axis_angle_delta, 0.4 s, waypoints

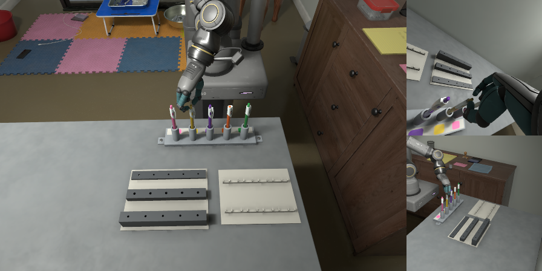R 386 -71 144, 8 -6 -100, 77 -63 10, 7, tips 15 25 90, 15 53 92, 5 36 62. Base. Camera 839 -30 602, -62 -1 -79, 0 100 -2

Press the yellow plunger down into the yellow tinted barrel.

position: 0.0 0.0 0.3; gripper: 0.6; thumb: 0.0 0.1 0.0; index: 0.0 0.0 0.0; middle: 0.0 0.0 0.0
base: 0.0 0.0 0.0
